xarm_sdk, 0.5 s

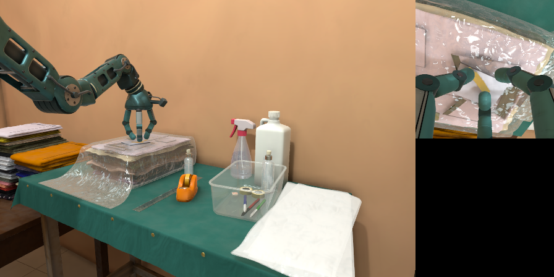R 653 125 143, -1 1 -100, -97 25 1, 32, tips 0 -25 153, 21 12 153, -21 12 153. Camera -76 -643 351, 81 54 -21, 55 -83 0
arm.set_servo_cartesian([653.4, 125.1, 143.3, 179.2, 0.6, -104.2])
arm.set_gripper_position(184)
arm.move_thumb(0.0, -24.6, 152.7)
arm.move_index(20.8, 12.0, 152.7)
arm.move_middle(-21.0, 12.1, 152.8)

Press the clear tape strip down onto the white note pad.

arm.set_servo_cartesian([653.8, 126.7, 136.7, 178.9, 0.2, -104.2])
arm.set_gripper_position(154)
arm.move_thumb(0.0, -21.9, 152.7)
arm.move_index(18.6, 10.9, 152.8)
arm.move_middle(-18.7, 11.0, 152.9)
